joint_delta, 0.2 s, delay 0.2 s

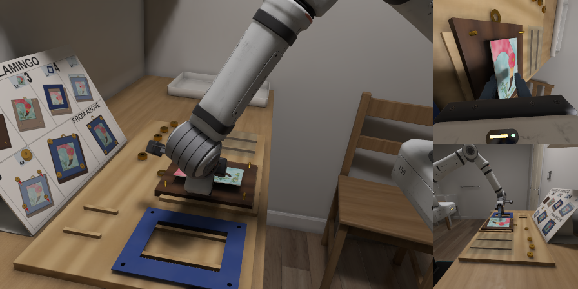R joints -16 55 95 128 -65 -120, 589 -12 65, -6 -76 -64, -6 -64 77, 36. Torso joints 542. Camera 543 618 444, 5 -90 -44, -99 -9 8

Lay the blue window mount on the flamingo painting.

R496459508571550450500
